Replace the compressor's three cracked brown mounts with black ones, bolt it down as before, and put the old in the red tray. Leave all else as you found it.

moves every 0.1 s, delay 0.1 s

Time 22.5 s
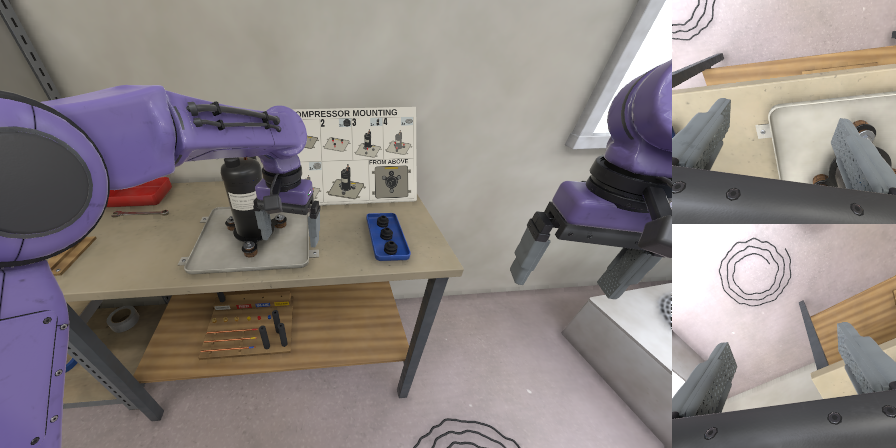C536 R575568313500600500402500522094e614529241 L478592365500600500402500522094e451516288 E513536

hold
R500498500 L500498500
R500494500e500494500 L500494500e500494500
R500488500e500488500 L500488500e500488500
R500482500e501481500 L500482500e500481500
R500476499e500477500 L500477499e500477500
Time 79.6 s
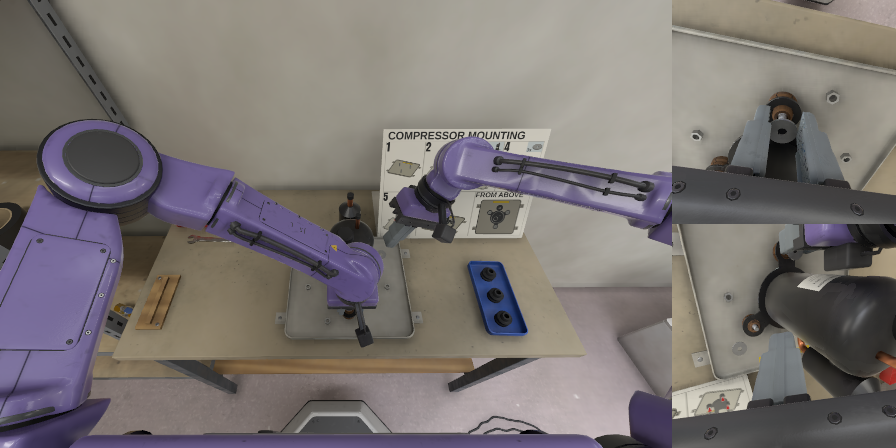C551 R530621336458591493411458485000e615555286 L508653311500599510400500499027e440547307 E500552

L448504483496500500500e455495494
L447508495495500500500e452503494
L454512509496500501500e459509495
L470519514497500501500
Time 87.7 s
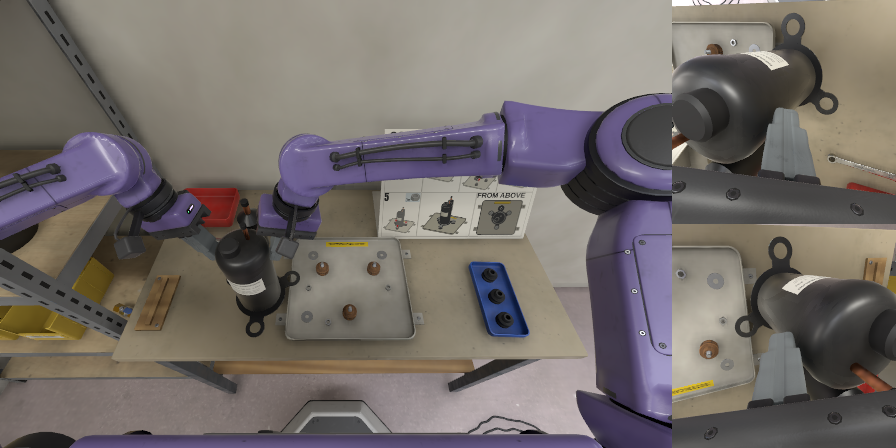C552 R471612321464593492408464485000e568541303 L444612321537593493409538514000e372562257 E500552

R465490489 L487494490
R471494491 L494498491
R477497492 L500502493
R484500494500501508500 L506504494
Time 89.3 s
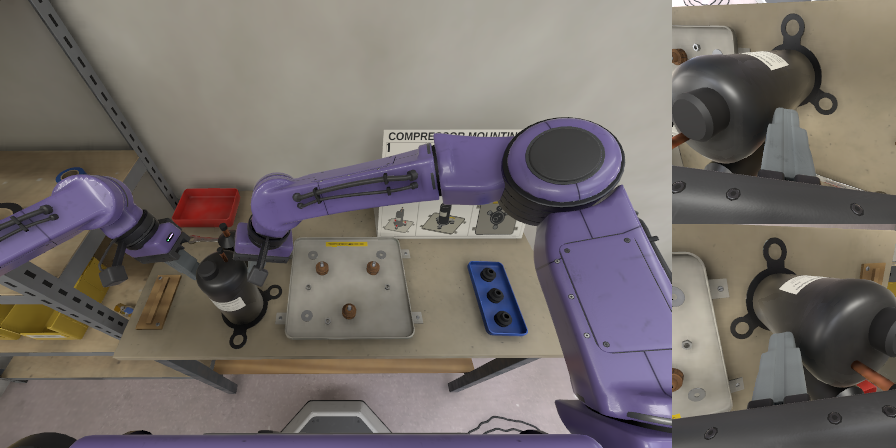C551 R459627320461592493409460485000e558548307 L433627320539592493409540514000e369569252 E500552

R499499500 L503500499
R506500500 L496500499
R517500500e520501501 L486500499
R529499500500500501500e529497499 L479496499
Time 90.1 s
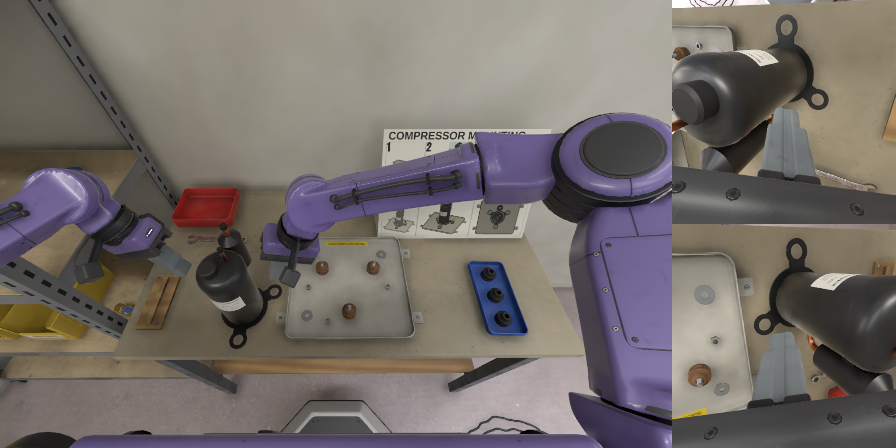C551 R476626320460592494409460486000e577545305 L428618320541591495410541514000e369570248 E500552

R568496495500502493500e550488480 L525439498501499504500
R568497495500502493500e549491477 L529441498502498504500
R568498495500502493500e548493474 L534446498502498505500
R568500494499502493500e547497471 L541454497503497506540e512467527
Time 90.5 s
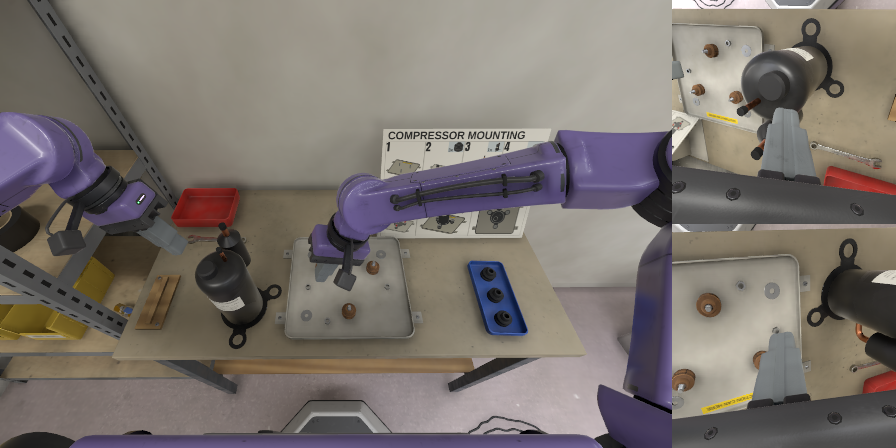C551 R500625318467594496406467489000e595541297 L437596319536593498407536513000e371560255 E500552

R568502494499502493500e546500469 L550473496503497507540
R569505495500502492540e544505467 L557494495504496507533
R568507495500502492500e542508465 L557516496504497507500
R567509495500502492500e541514463 L552532497504497507500
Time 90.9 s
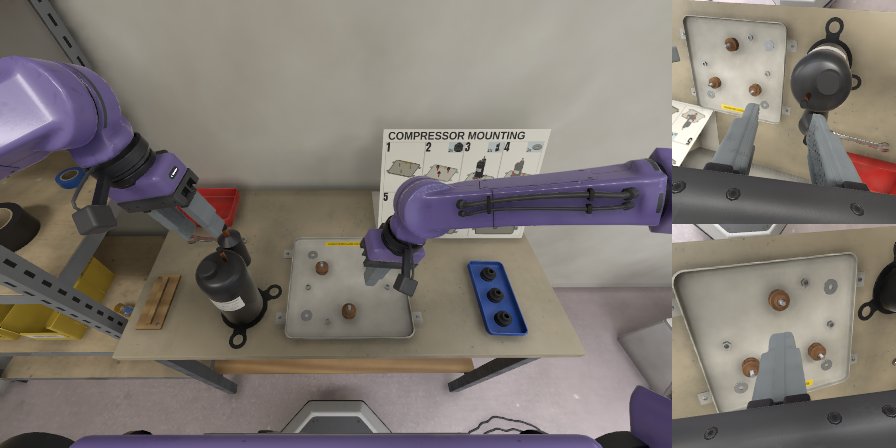C551 R525626316474597497404474491025e612543284 L456588318526596503404526510045e378548266 E500552

R567512495500502493500e539517460 L547542497504497506500
R567514495500502493500e536521458 L543548497504497505500
R566516495500502493500e533526457 L541550497504497505500
R565518495500502493500e530532456 L541551497504498505500
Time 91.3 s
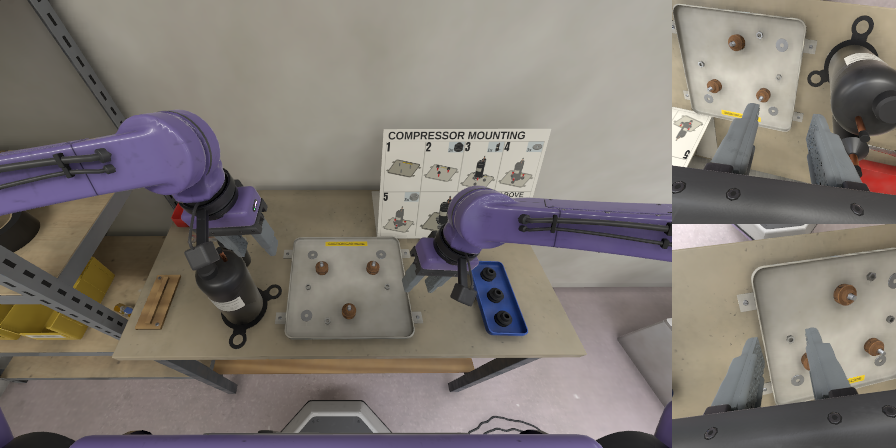C551 R549631314482598498402482494040e627551269 L473604317518598508402517507045e389543280 E500552

R565521495500502493500e526538455 L541550497504498505500
R565523495500502492500e522545454 L541551497504497504500
R564524495501502492500e516551453 L541550497504497504500
R563524495501502493500 L540550497504497504500
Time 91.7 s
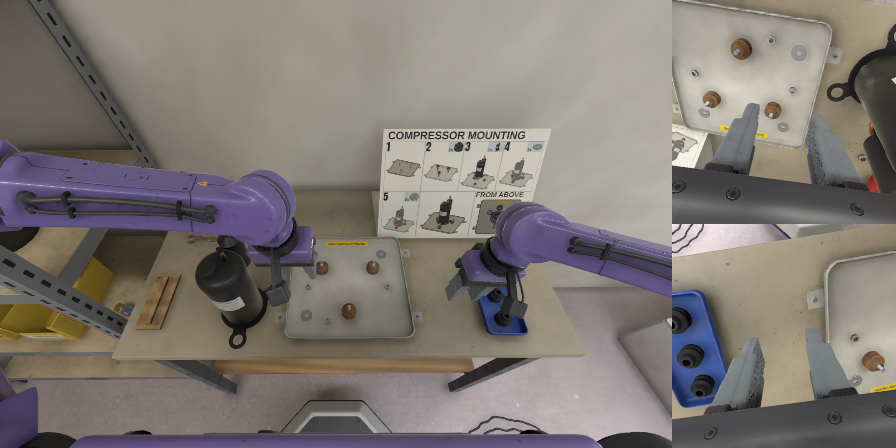C551 R573638312489599499401489496040e635568251 L488622316510599513401510504045e407541295 E500552

R559523495500502493500 L539549497504498505500
R555522495500502494500 L537547497504498504500e561514525
R545518496500502494500 L532540498504498504500e552516519
R535513497 L525533498
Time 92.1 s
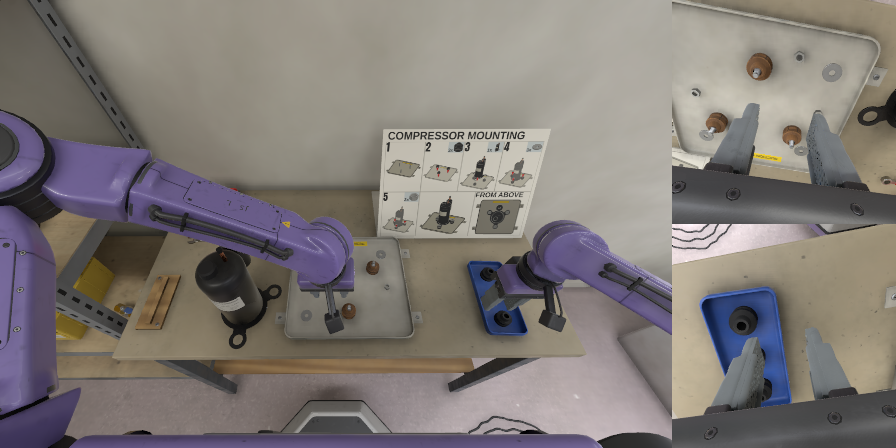C551 R594647311496600500400496498040e635585236 L502640315503598517400503501045e430545305 E500552

R523508498500501496500 L517522499503499502500
R515505499 L510515499
L506509500
L504507500
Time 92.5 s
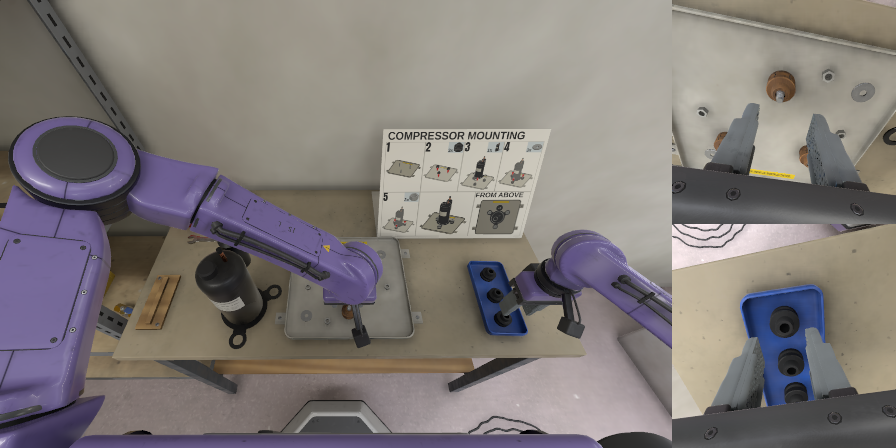C551 R602650310499600500400499500040e634588233 L509648314500598520400500500045e439548307 E500552

L503504501500500500500
hold
hold
R500500499
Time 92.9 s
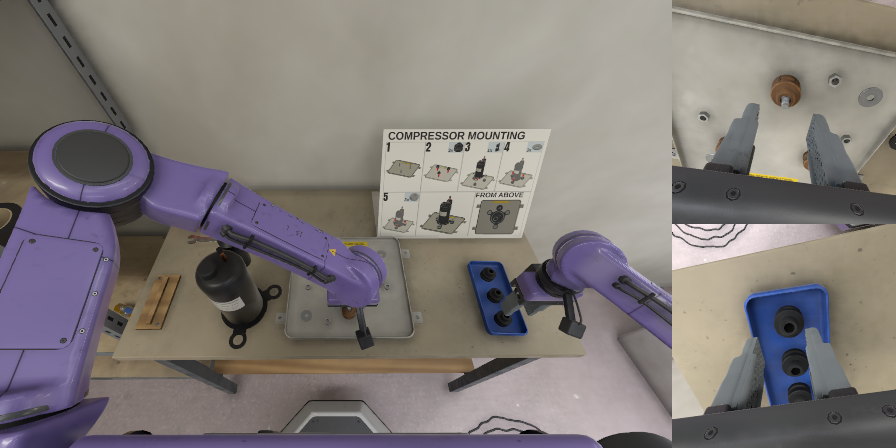C551 R602650310500600500400500500040e634588233 L510649314500598520400500499045e440549308 E500552

hold
hold
R497510499 L499511500
R494521498 L499522500e505514504
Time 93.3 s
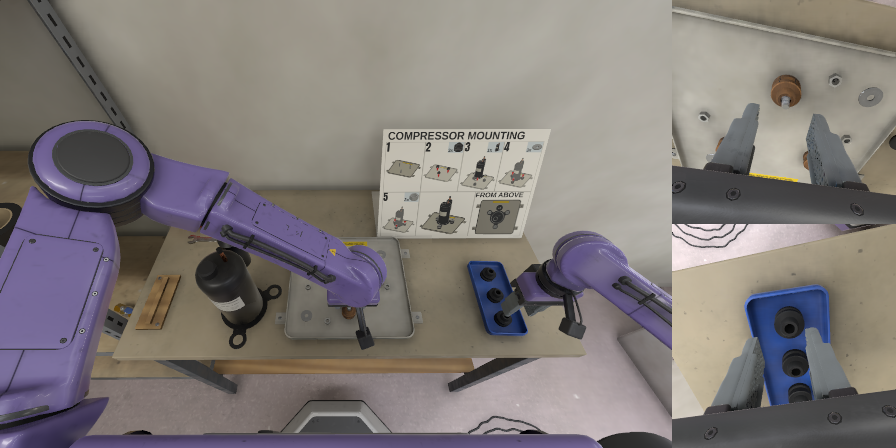C551 R602650310500600500400500500040e634588233 L510649314500598520400500500045e441550308 E500552

R495529498 L499530499e508519505
R498529499 L500529500e507520505
R500524500 L500523500e505517504
R500517499 L500517500
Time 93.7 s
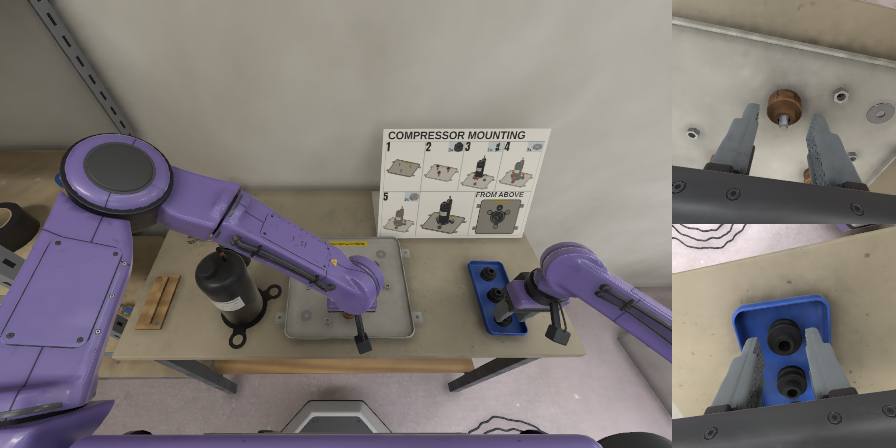C551 R601660309500600500400500500040e635586235 L510660314500598520400500500045e443556309 E500552

R499509499 L500509500
R499503500
hold
hold
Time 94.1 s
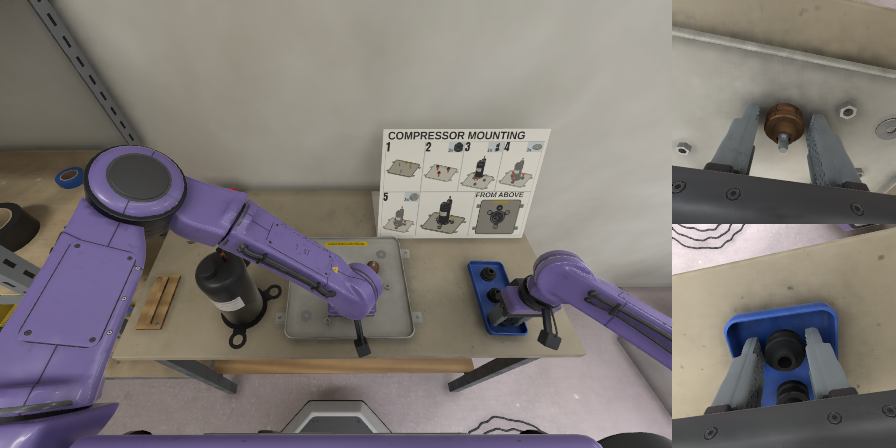C551 R601664309500600500400500500040e635586236 L510663314500598520400500499045e444558310 E500552

hold
R500500500500500500487 L500500500501500500482
hold
hold
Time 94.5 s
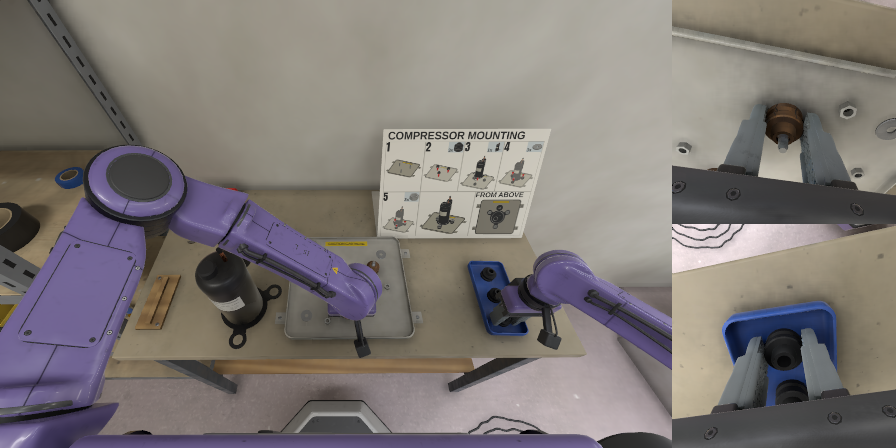C551 R601664309500600500400500500031e635586236 L510663314500598521400500500033e444558310 E500552

hold
L499500500499500500494
hold
L500500500500500500500
hold
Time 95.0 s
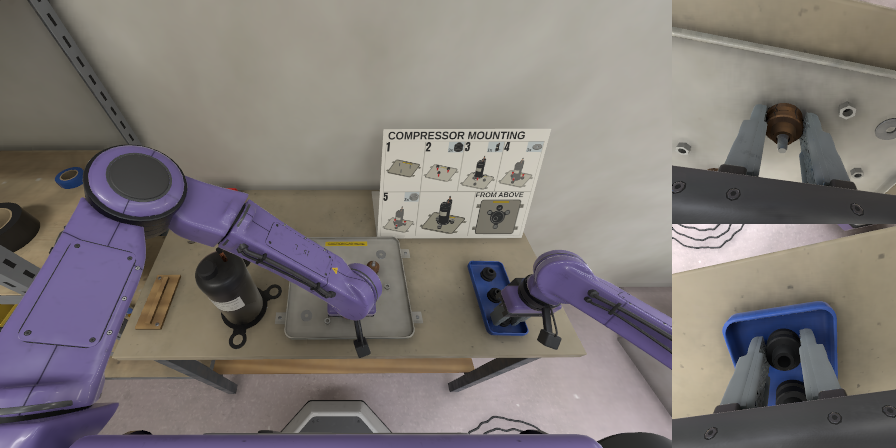C551 R601664309500600500400500500031e635586236 L510663314500598520400500500033e444558310 E500552

hold
hold
R499488500 L500488500
R499477500 L500476500
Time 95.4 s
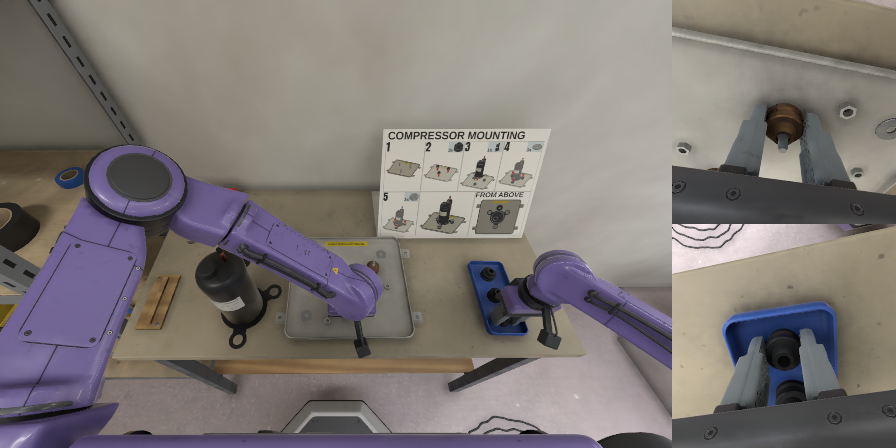C551 R601663309500600500400500500031e635586236 L510663314500598521400500500033e444557310 E500552

R498467499 L500466500e490479495
R496464499 L498465501
R488463501 L493471512
R477463503 L486480526
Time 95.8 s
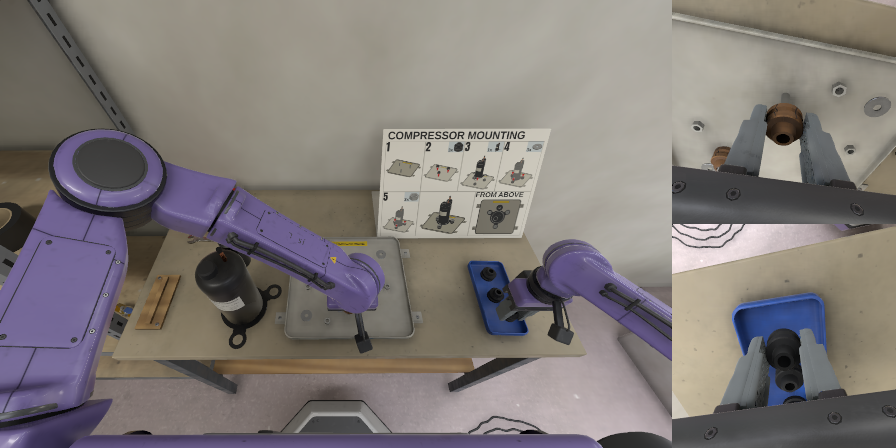C551 R600651310500600500400500500031e635587234 L510651315500598521400500500033e439549308 E500552

R463464505 L479490541e472502499
R452464506 L473497551e469509500
R445466506 L470500557e470513500
R442469505 L468500559e476514500
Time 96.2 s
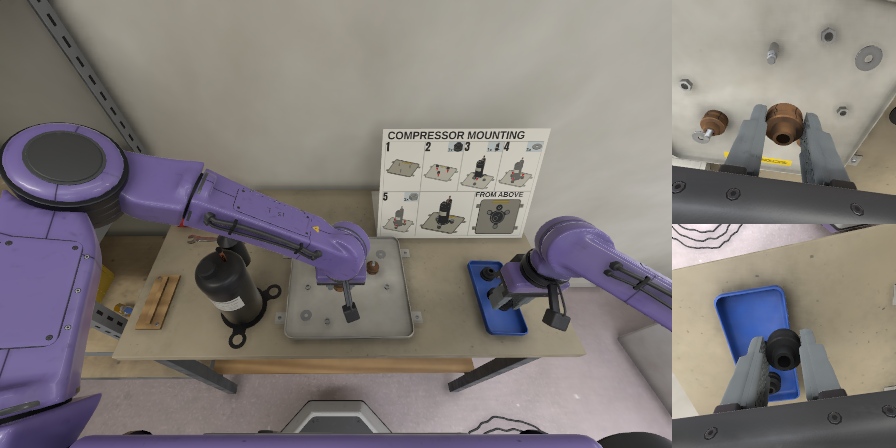C551 R586638311500600500400500500031e636572247 L502647330500598521400500500033e429551307 E500552

R440475505 L468500558e477514499
R438481506 L466500557e480514499
R435489506 L463500554e481513498
R434496506 L460500552e483513498
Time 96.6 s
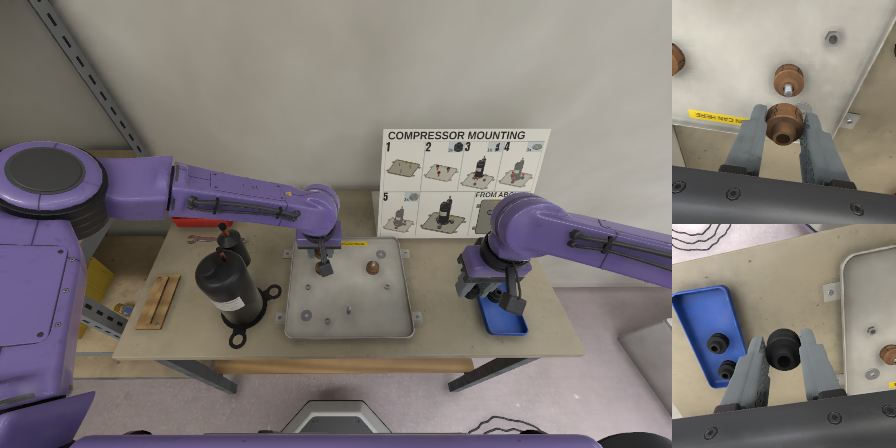C551 R564630313501600500400501500031e626549268 L490648351500598520400500500033e421557307 E500552

R434504506 L456500548e482513497
R435512506 L452500545e482512496
R437519507 L449499540e481511495
R439525506 L446500536e481511494
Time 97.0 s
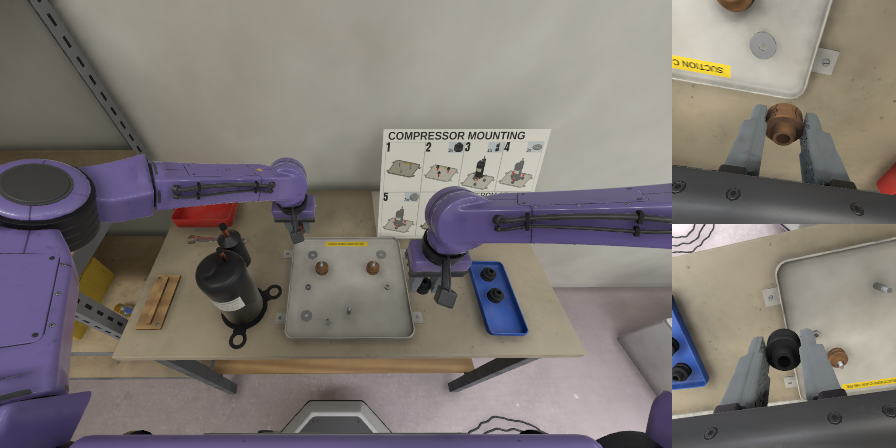C551 R540632315501600499400501500031e607541288 L473648369500598520400500500033e415562306 E500552

R442529506 L443500531e480511493
R447531505 L440501526e479509491
R455528505 L438499522e478509490
R464524504 L437499518
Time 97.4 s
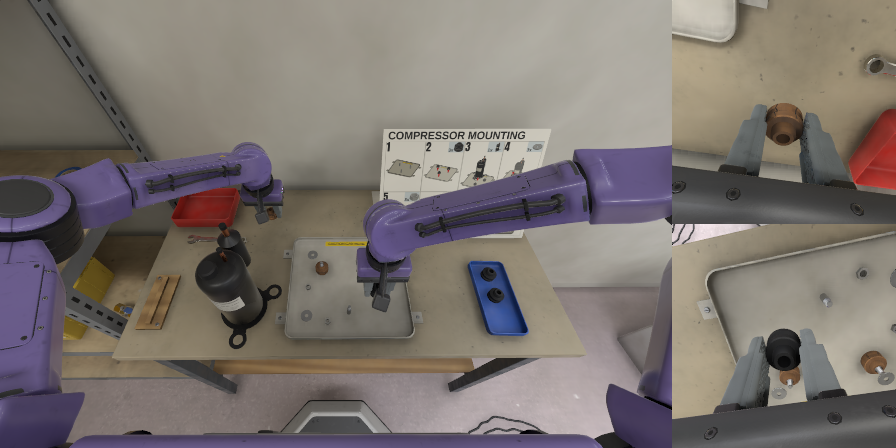C551 R520642317501600499400501500031e587544301 L452648380500598521400500500033e407565303 E500552

R474517503 L437500515
R483511502 L437500513
R491505501 L440500512e486509492
R497502501 L445499511e489510493
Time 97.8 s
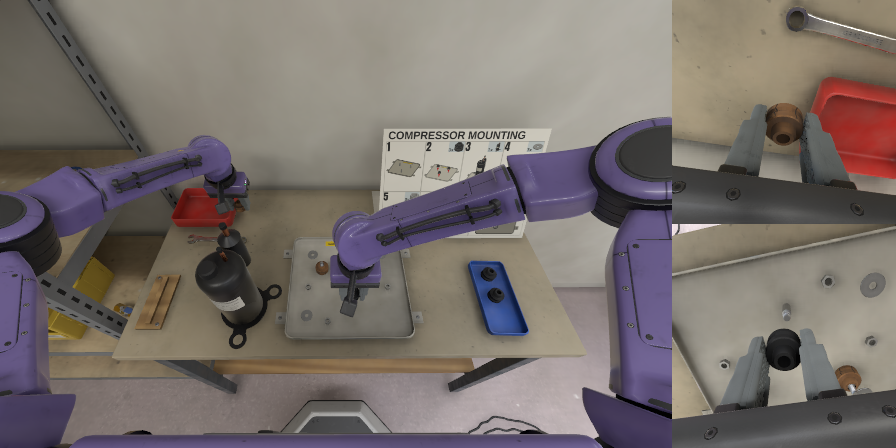C551 R511648318500600500400500500031e579547305 L429648386500598521400500500033e401568299 E500552

L455500508
L465500506
L478500505
L486499503
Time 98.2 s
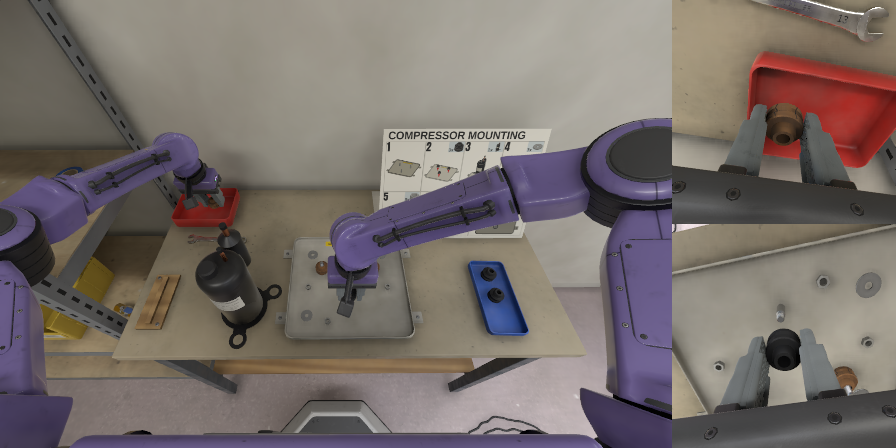C551 R510648318500600500400500500031e579547305 L413648389500598521400500500033e399571298 E500552

L493499502
hold
L500500500
hold
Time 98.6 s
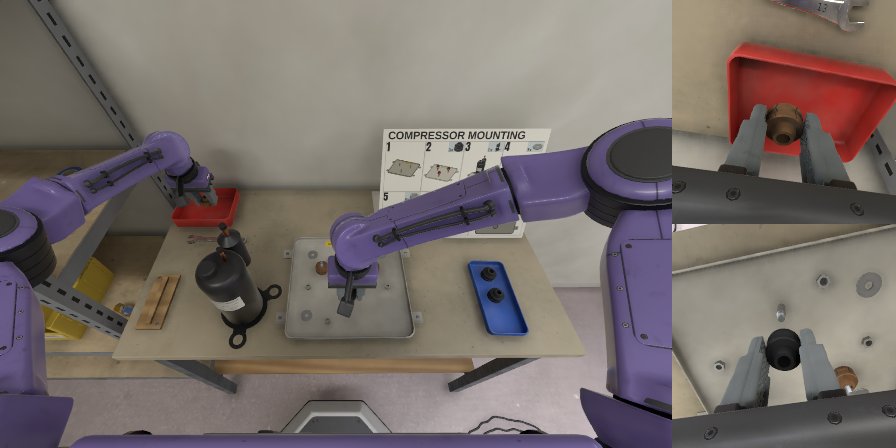C551 R510648318500600500400500500031e579547305 L410648390500598521400500500033e399571298 E500552

hold
R500503492 L500511500
R500507486 L500523500
R500509486 L501533499
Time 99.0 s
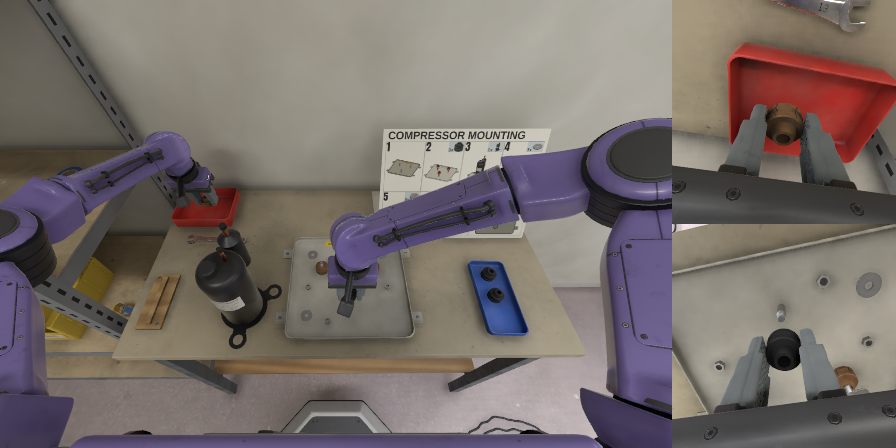C551 R510649317500600500400500500031e579547305 L410650390500598521400500500033e400573299 E500552

R499509492e497506503 L500532500
R500510496 L500526500
R500511498 L500518500
R500512500 L500509500
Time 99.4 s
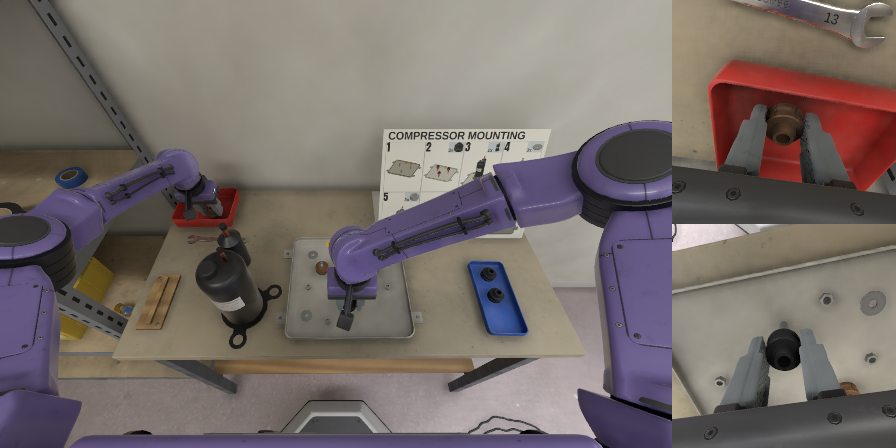C551 R510653314500600500400500500031e578549306 L410661390500598521400500500033e403578300 E500552

R500513500
R500516500 L500500500
R500518500
R500518500e495513504
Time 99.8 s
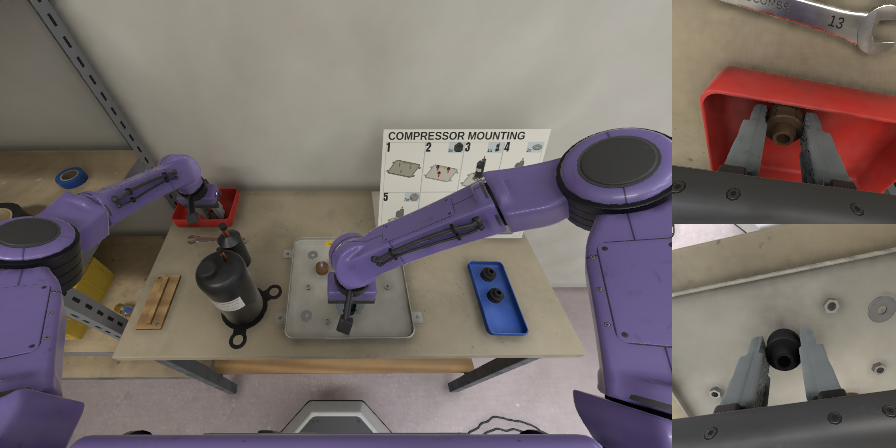C551 R510658314500600500400500500031e576551307 L410663390500598521400500500033e403578301 E500552

R500522500e496517505
R500514499 Le499503500
R500505499500500500500
hold
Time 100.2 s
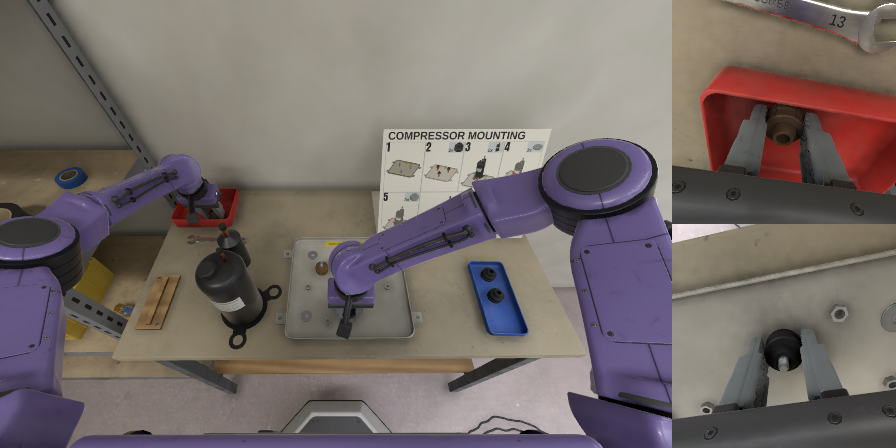C552 R510664313500600500400500500033e575556308 L410663389500598521400500500033e402579300 E500552

hold
hold
R500499499500500500512 L500500499500500500512
L500500499
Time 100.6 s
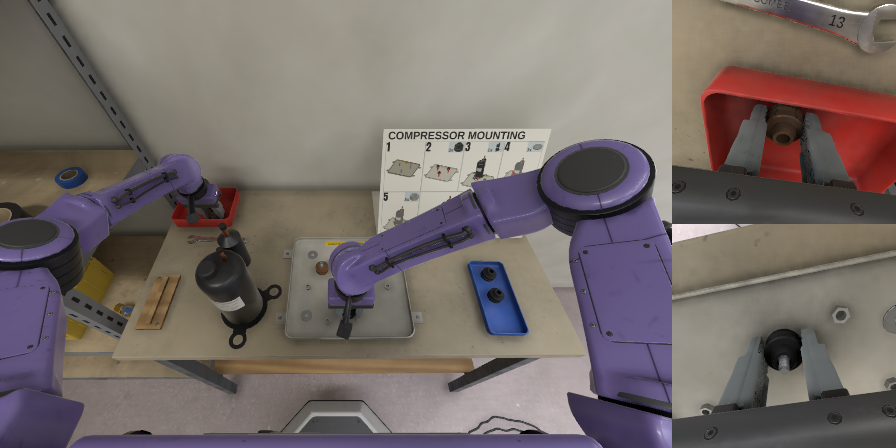C551 R510664314500600500400500500034e575555308 L410663390500598521400500500035e402579300 E500552

hold
R500500500
R500498500 L501498500
R500489500 L500488500
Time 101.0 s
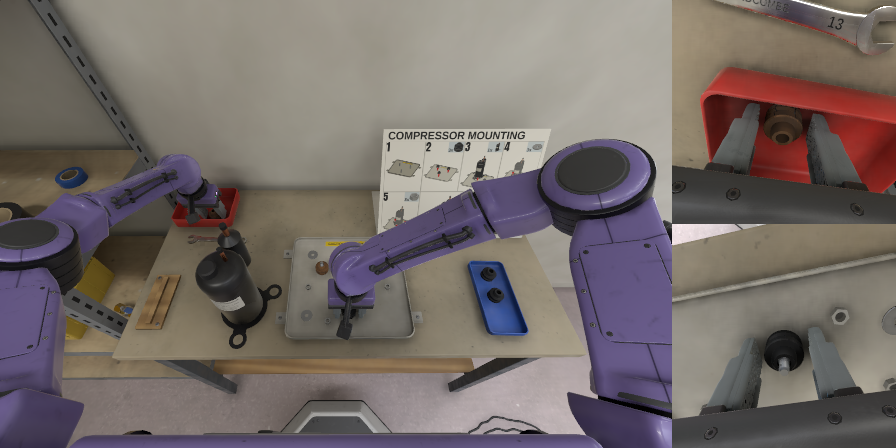C551 R510663314500600500400500500045e575555309 L410663390500598521400500500045e402578300 E500552

R501478500 L501476500
R505470500 L505467499
R512468501500500500495e520481490 L514465498
R528475504e533486487 L529469496501500500500e494482496
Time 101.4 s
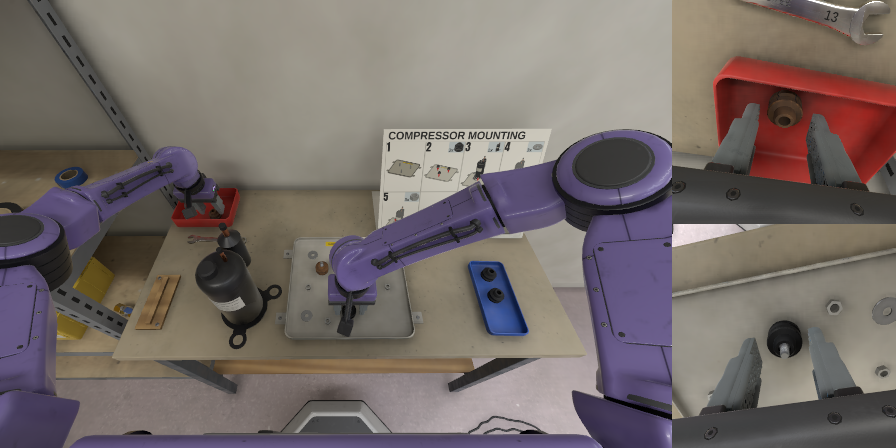C551 R511655314500600501400500500045e579549306 L411654389500598521400500500045e400572299 E500552

R544484506e544492483 L545474494502500500500e497483498
R556494507e551497479 L557480492503500500500e503484500
R561498507e553501474 L563482491503500500500e508483504
R563500508e552504470 L564485490503500500500e513484507
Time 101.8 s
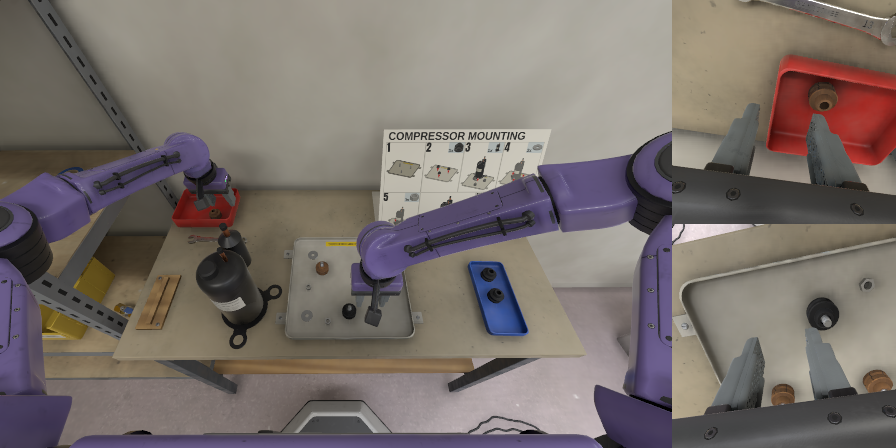C551 R527650316500600501400500499040e597547298 L427645387500597524400500499045e400566299 E500552

R563500508e551506467 L564486489503500499500e517485507
R563500508e547508464 L564488488503500499500e519486508
R563501508e544511461 L564490485504500500500e521487509
R563501507e541514459 L563492483504500500500e524488509
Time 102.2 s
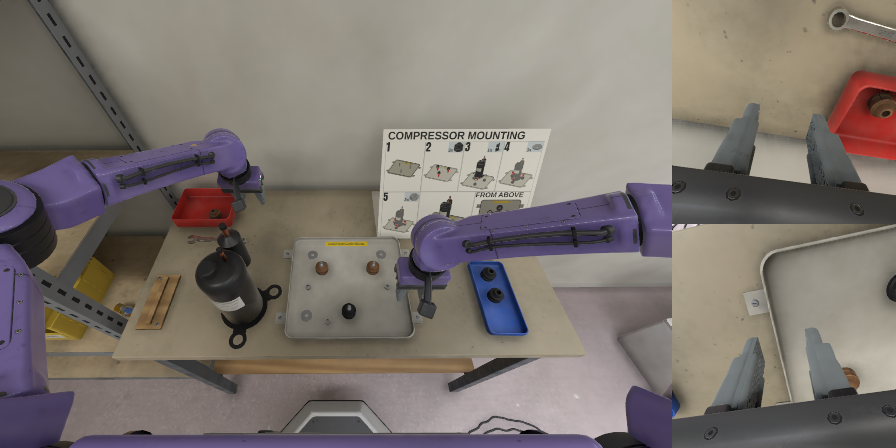C551 R550649319499600500400499500040e615550285 L451640383500596528400500499045e407561302 E500552

R564501508e537517457 L563495480504500500500e525489510
R564500508e533519457 L562497478503500499500e528489509
R564501508e527521458 L561500475503500499500e529491509
R562501508e522522460 L559503473503500500500e532492509
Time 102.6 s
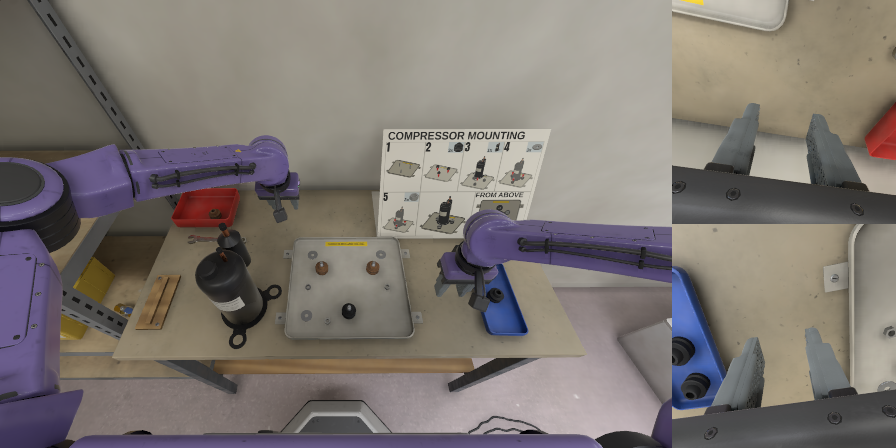C551 R573650322499600500400499499040e628557268 L474638376500594533400500499045e417557306 E500552

R559501507e517522465 L558506471504501500500e534494508
R552500506e512520471 L557509468504501500500e536495507
R544500505e508517478 L556510466504500499500e538496506
R533500505e505512486 L554511465503500500500e540497504
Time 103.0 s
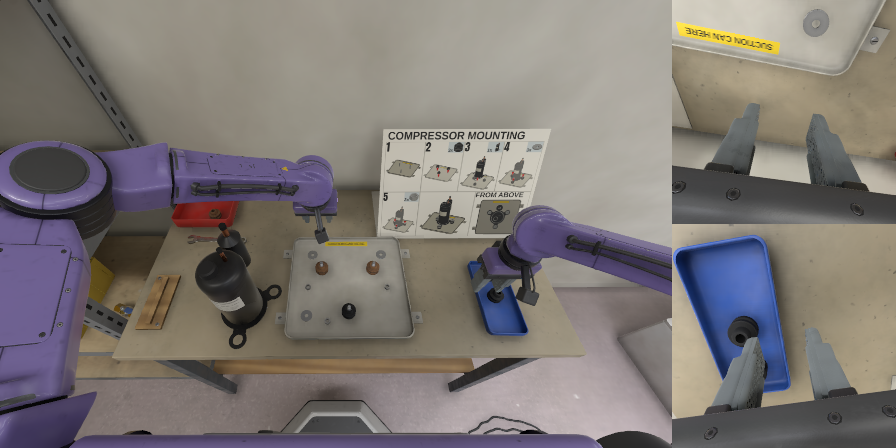C551 R593649324499600500400499499040e634565256 L496640365500593537400500499045e430554308 E500552

R523501503 L552513464503500500500e542500503
R512500502 L549514465503500500500e542503501
L546513467503500499500e540504499
L538511473503501499500e534504498
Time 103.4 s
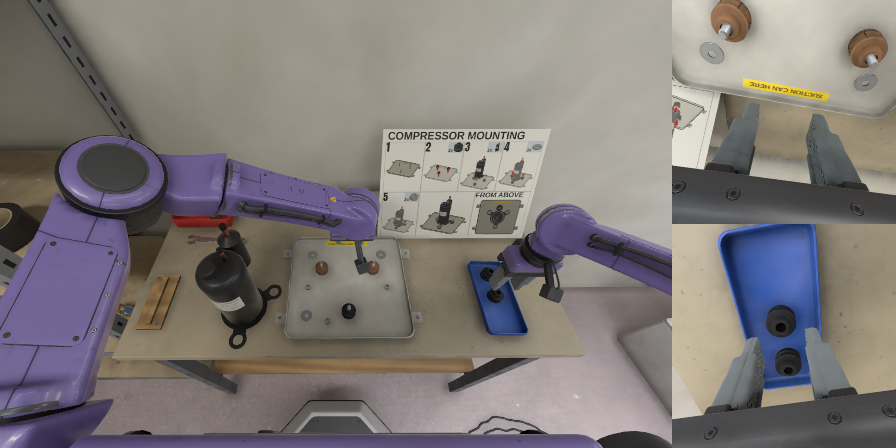C551 R601650325500600500400500499040e635567253 L515645352499591541400500499045e446555309 E500552

R500500500 L530508479e528503497
L520505486501500500500e519504498
L512503491
L506502495
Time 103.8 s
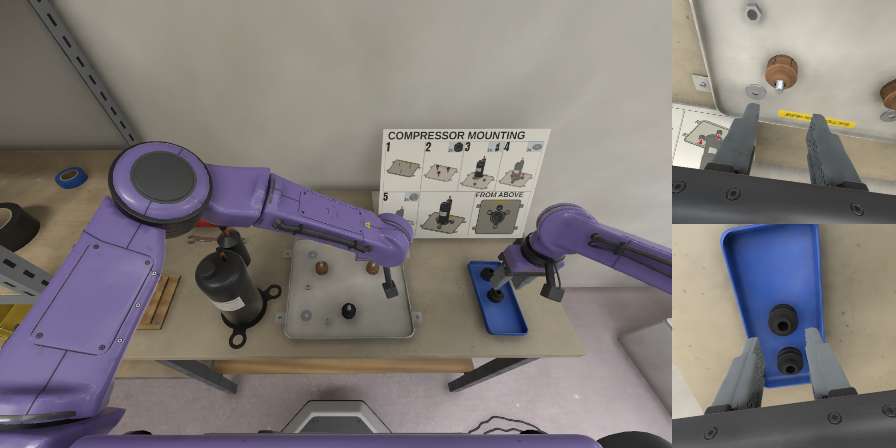C551 R601650325500600500400500500040e635567254 L526648344500590543400500499045e455556308 E500552

hold
hold
hold
R500510497 L499510500501500500500
R500521494 L499521500
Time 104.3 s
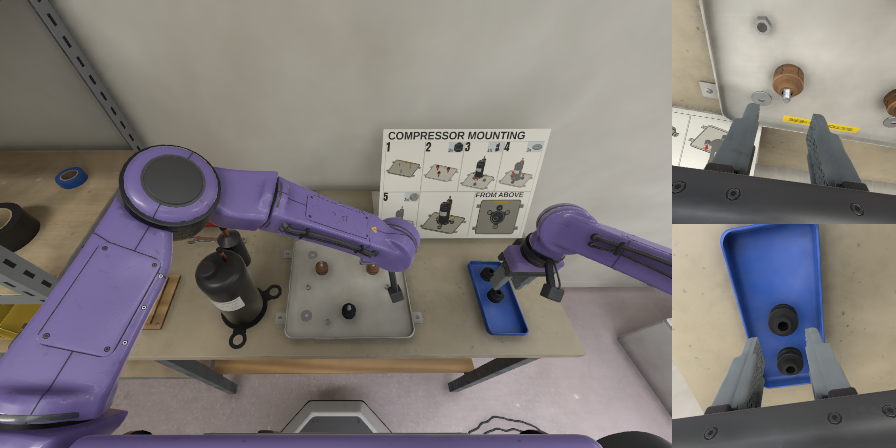C551 R601650325500600500400500500040e635567254 L527649343500590543400500499045e455557308 E500552

R500530494 L500530500
R500530497 L500530501500501500500e505520502
R500524500500499500500 L500524500
R499517500 L499517500
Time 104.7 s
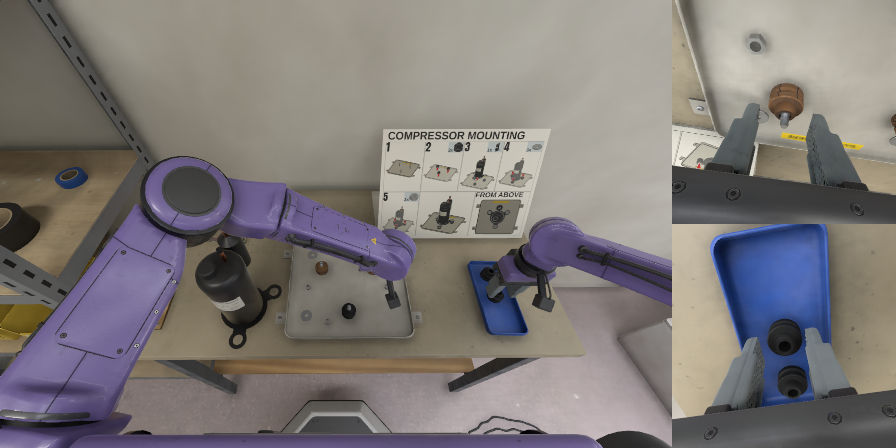C551 R601660324500600500400500500040e633566258 L527659344500590544400500499045e458563309 E500552

hold
R500503499
L500500499
hold
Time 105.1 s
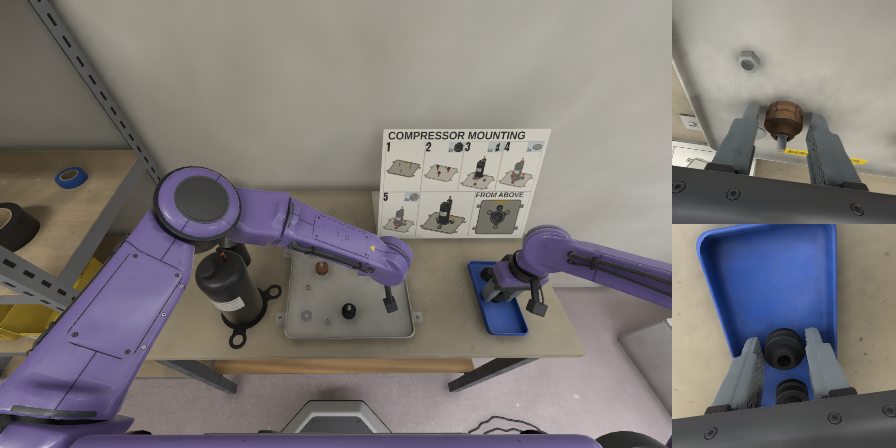C551 R601663324500600500400500499040e633566259 L527662344500590544400500500045e458565309 E500552

hold
R499500500500500500488 L500500500500500500482
L500500500
hold
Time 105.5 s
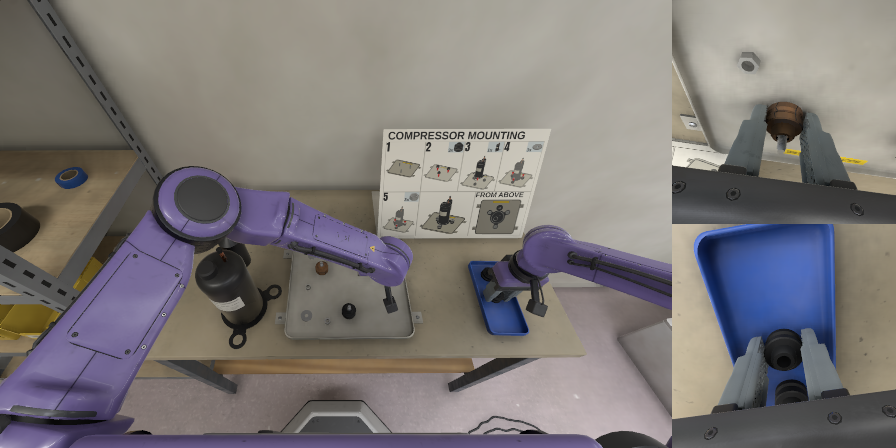C551 R601663324500600500400500499032e633566259 L527662343500590544400500500033e458565309 E500552

hold
hold
R500500500500500500496
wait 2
R500489500 L500489500
R500478500 L500477500
R498468501 L500467500e491480499
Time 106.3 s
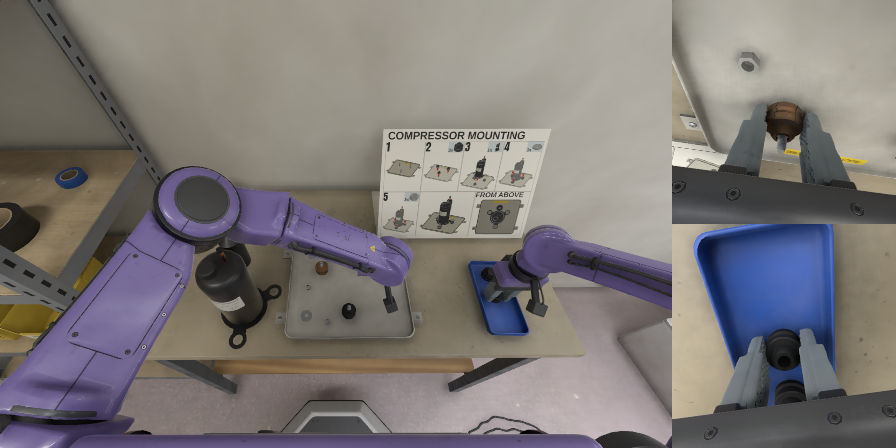C551 R601661324500600500400500499031e634566256 L527660343500590544400500500033e458562308 E500552

R494466501 L498465501e489481499
R482471505 L489471508e482483500
R469479510 L478479518e477489502
R455488516e483469541 L465490530
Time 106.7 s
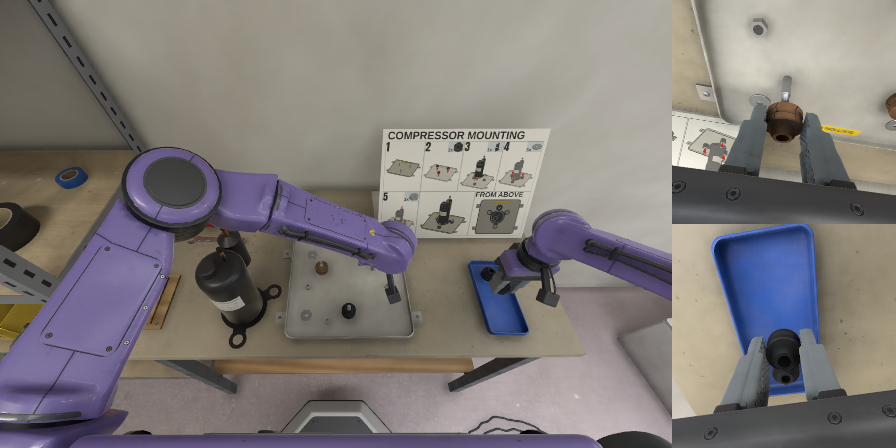C551 R597650325500600500400500499031e633563258 L524648345500590544400500500033e451556309 E500552

R445495519e475470551 L455497537
R439499519e469476554 L450500541
R438500519e465481552 L449500541
R438500519e461485549 L449500540
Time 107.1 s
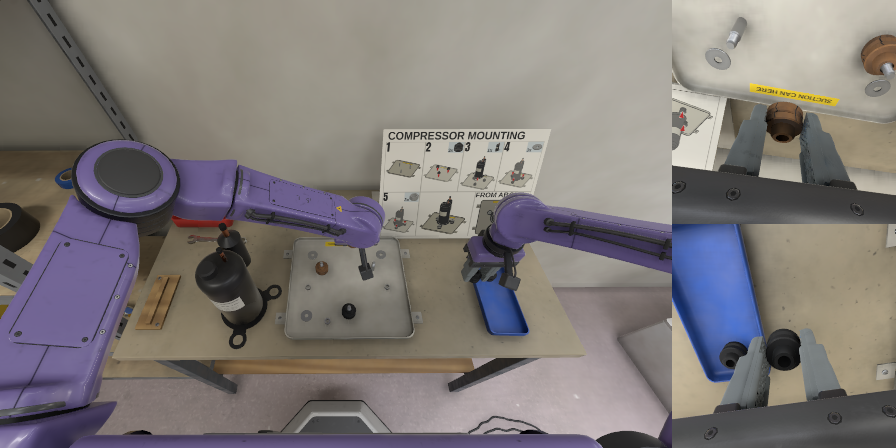C551 R578648331501600499400501499031e623553276 L509647358500590544400500500033e438557309 E500552

R438500519e458489546 L448500539
R438500519e456493542 L447500537
R438500520e454498539 L445500536
R439500520e453500535 L444500534
